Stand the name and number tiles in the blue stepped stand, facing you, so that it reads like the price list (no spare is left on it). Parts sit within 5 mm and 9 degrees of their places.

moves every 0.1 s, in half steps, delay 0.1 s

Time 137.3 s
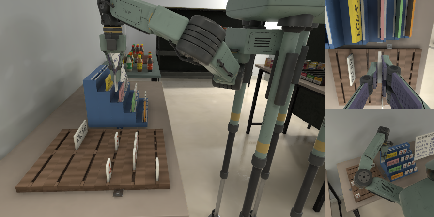C522 R455547441500600500600500505005e519510383

R478464611
R478470609
R478470613
R478472613e437500586
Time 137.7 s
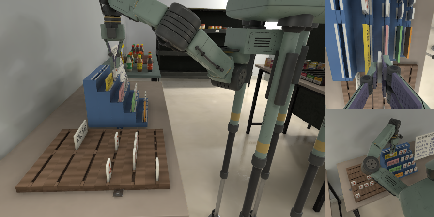C522 R451540464501600500600499505005e507504398

R478474609e439506589
R478478609e451498595
R478478611
R478486615
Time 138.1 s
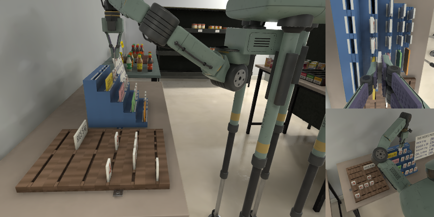C522 R446534487501600500600499505005e495503418

R478500611
R481530595
R486558571
R490574537
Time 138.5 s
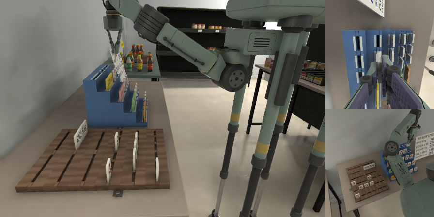C522 R442534510501600499600499505005e488503439

R495572512
R498556500
R500538498
R500522498
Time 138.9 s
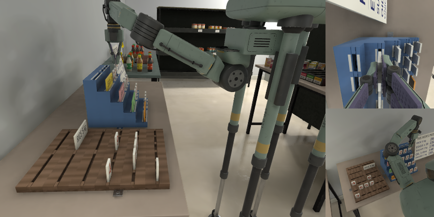C522 R441548515500600500600500505005e485508440

hold
hold
hold
hold
R500508500
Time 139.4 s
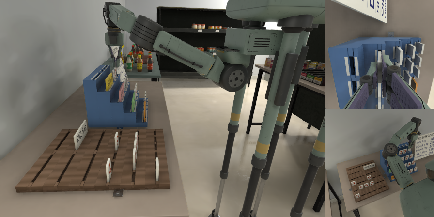C522 R441551515500600500600500505005e484510439

R500516500
R500526500
R500528500
R500520500
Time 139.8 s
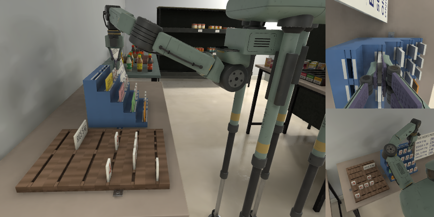C522 R441555515500600500600500505005e484511438

hold
hold
hold
R500500500500500500518
hold
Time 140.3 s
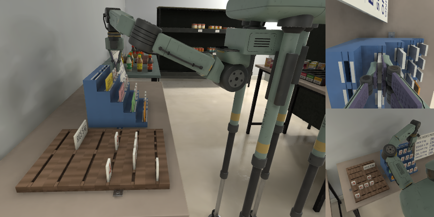C522 R441556515500600500600500505005e484512438

hold
hold
hold
hold
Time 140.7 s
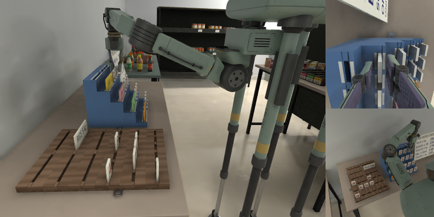C522 R441556515500600500600500505024e484512438

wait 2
R500470500
R500440494
R496422470
R493424440
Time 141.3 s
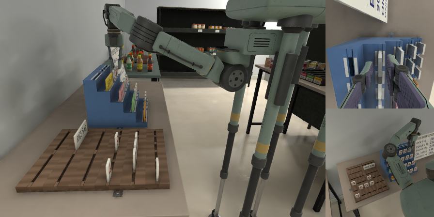C522 R440550515500600500600500505024e485510438

R487442411
R486464395
R484486385
R484496383
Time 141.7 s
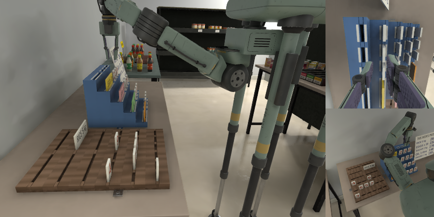C522 R438538498500600500600500505024e489505429

R484502385
R484504385
R484506381
R484508385
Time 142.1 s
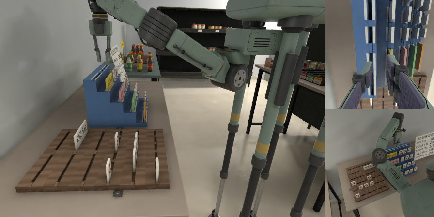C522 R435538474500600500600500505024e495506413

R484512385
R484518385
R484528389
R484540391
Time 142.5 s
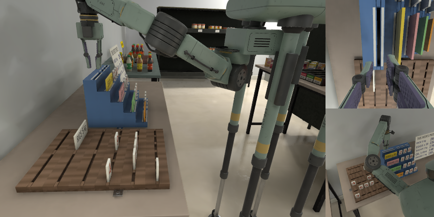C522 R432540449500600501600500505024e501510400

R486554397
R487566407
R490582420
R491596436
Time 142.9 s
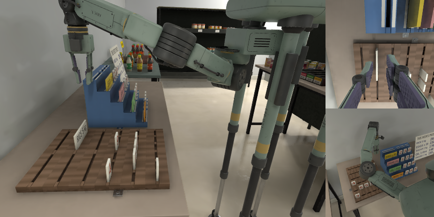C522 R429551428500600500600500505024e506516390

R494606454
R494610470
R497610482
R500602494
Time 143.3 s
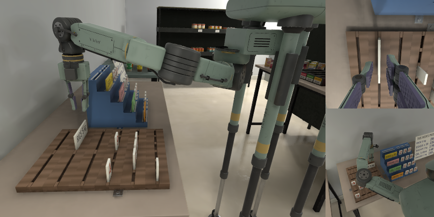C522 R427572417500600500600500505024e509527383

R500582498
R500558500
R500530502
R500510500
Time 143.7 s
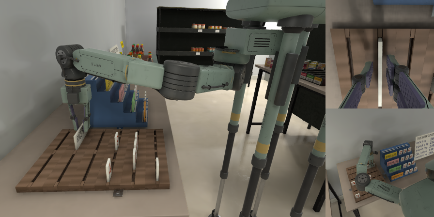C522 R427590416500600500600500505024e510536381

hold
hold
R500500500500500500476
hold
hold
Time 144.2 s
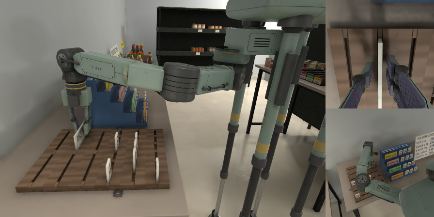C522 R427591416500600500600500505024e510537381

hold
hold
hold
hold
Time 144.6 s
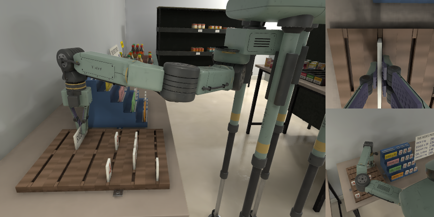C522 R427591416500600500600500505006e510536381

hold
hold
hold
R500476500
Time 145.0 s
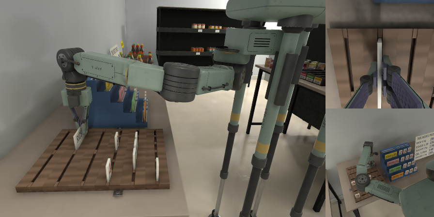C522 R427591416500600500600500505005e510537381

R500450502
R500420502
R500400502
R500390504
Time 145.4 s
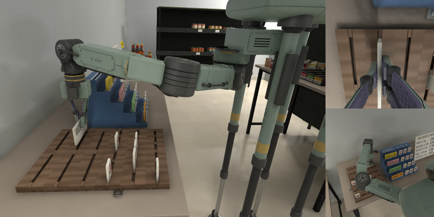C522 R427582416500600500600500505005e510532382

R501386510
R501384518
R501384526
R502392538
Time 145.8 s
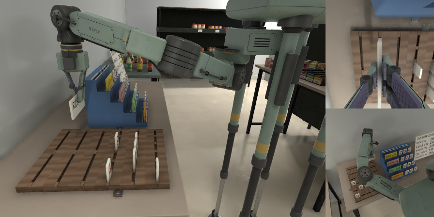C522 R427558418500600500600500505005e509520387

R503400552
R506414572
R507432590
R508460604
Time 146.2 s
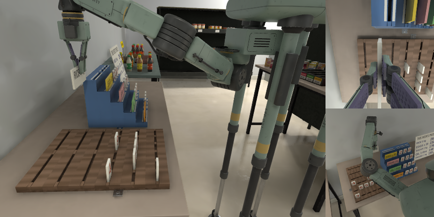C522 R428537429500600500600500505005e505509396

R506480612
R508496614
R508506610
R507520594
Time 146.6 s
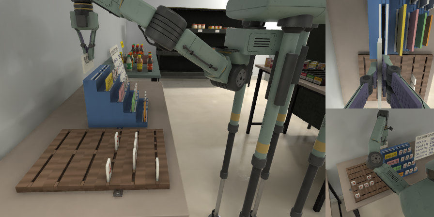C522 R430531452500600500600500505005e499505407

R504530568
R502536538
R501532514
R500520500
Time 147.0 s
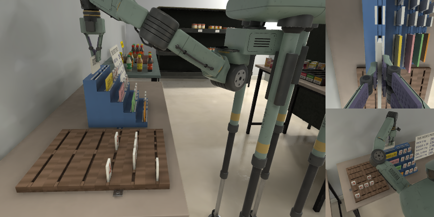C522 R431537467500600500600500505005e495506412

R500508498
hold
hold
R500506500
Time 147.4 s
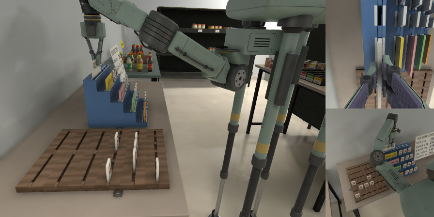C522 R431540467500600500600500505005e495508411

R500516500
R500526500
R500530500
R500520500
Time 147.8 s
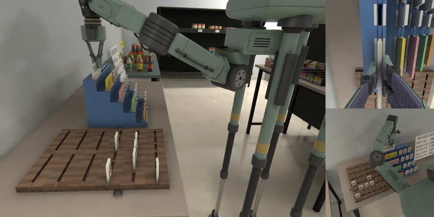C522 R431543467500600500600500505005e495509410

hold
R500500500
hold
R500500500500500500518
hold
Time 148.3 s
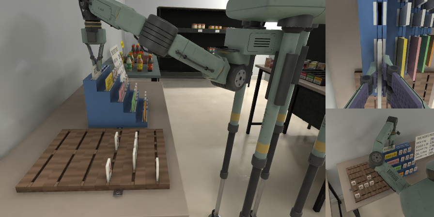C522 R431545467500600500600500505006e495510409

hold
hold
hold
hold
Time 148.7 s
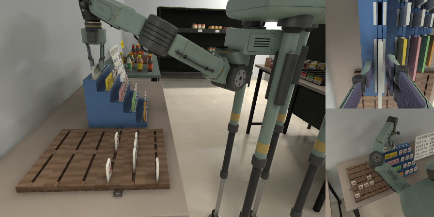C522 R431545467500600500600500505024e495510409

hold
hold
hold
R500472500
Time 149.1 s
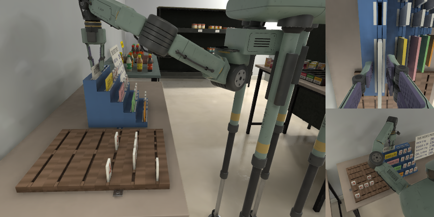C522 R431545467500600500600500505024e495510409

R502442496
R515422481
R530424462
R547460435
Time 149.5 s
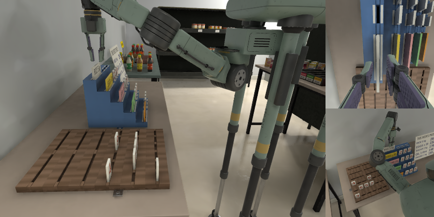C522 R433533465500600500600500505024e496506411

R560506419
R561542413
R561558415
R560566419
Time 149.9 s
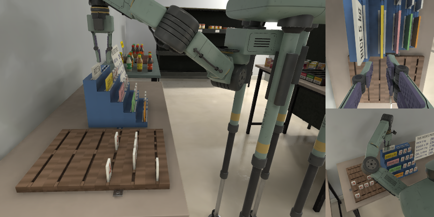C522 R444535448499600500600501505024e507506396

R558570423
R556574423
R554572425
R556570425e583526445
